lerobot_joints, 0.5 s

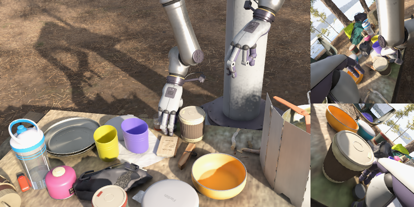R joints -3 109 71 24 -40 -42, 486 -76 17, 1 -10 -99, 98 22 -1, 54, tips 17 16 137, 26 86 138, 5 87 138, -11 31 89. L joints -6 76 136 10 -67 -25, 372 127 244, -1 0 -100, -95 30 1, 81, tips 17 -3 137, 27 -100 138, 6 -100 138, -11 -31 88. Camera 1308 470 735, -68 -51 -53, -56 83 -8
{"right_j1.pos": -3.4, "right_j2.pos": 109.2, "right_j3.pos": 71.2, "right_j4.pos": 24.0, "right_j5.pos": -40.2, "right_j6.pos": -41.7, "right_grip.pos": 51, "right_thumb_x.pos": 16.6, "right_thumb_y.pos": 16.4, "right_thumb_z.pos": 137.0, "right_index_x.pos": 25.7, "right_index_y.pos": 86.4, "right_index_z.pos": 138.0, "right_middle_x.pos": 5.5, "right_middle_y.pos": 86.7, "right_middle_z.pos": 137.8, "right_ring_x.pos": -10.9, "right_ring_y.pos": 30.5, "right_ring_z.pos": 88.6, "left_j1.pos": -5.9, "left_j2.pos": 76.1, "left_j3.pos": 136.3, "left_j4.pos": 10.1, "left_j5.pos": -66.7, "left_j6.pos": -24.8, "left_grip.pos": 76, "left_thumb_x.pos": 16.5, "left_thumb_y.pos": -2.7, "left_thumb_z.pos": 136.5, "left_index_x.pos": 26.9, "left_index_y.pos": -99.7, "left_index_z.pos": 137.9, "left_middle_x.pos": 5.5, "left_middle_y.pos": -99.9, "left_middle_z.pos": 137.7, "left_ring_x.pos": -10.9, "left_ring_y.pos": -30.8, "left_ring_z.pos": 88.2}

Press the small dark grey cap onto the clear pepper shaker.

{"right_j1.pos": -3.5, "right_j2.pos": 109.0, "right_j3.pos": 71.4, "right_j4.pos": 24.1, "right_j5.pos": -40.2, "right_j6.pos": -41.7, "right_grip.pos": 39, "right_thumb_x.pos": 16.7, "right_thumb_y.pos": 23.0, "right_thumb_z.pos": 137.0, "right_index_x.pos": 24.5, "right_index_y.pos": 78.6, "right_index_z.pos": 138.1, "right_middle_x.pos": 5.5, "right_middle_y.pos": 79.2, "right_middle_z.pos": 137.8, "right_ring_x.pos": -10.9, "right_ring_y.pos": 30.1, "right_ring_z.pos": 88.5, "left_j1.pos": -5.9, "left_j2.pos": 76.1, "left_j3.pos": 136.3, "left_j4.pos": 10.1, "left_j5.pos": -66.6, "left_j6.pos": -24.8, "left_grip.pos": 77, "left_thumb_x.pos": 16.3, "left_thumb_y.pos": -2.7, "left_thumb_z.pos": 136.4, "left_index_x.pos": 27.1, "left_index_y.pos": -99.5, "left_index_z.pos": 137.6, "left_middle_x.pos": 5.5, "left_middle_y.pos": -100.4, "left_middle_z.pos": 137.7, "left_ring_x.pos": -10.9, "left_ring_y.pos": -30.5, "left_ring_z.pos": 87.8}
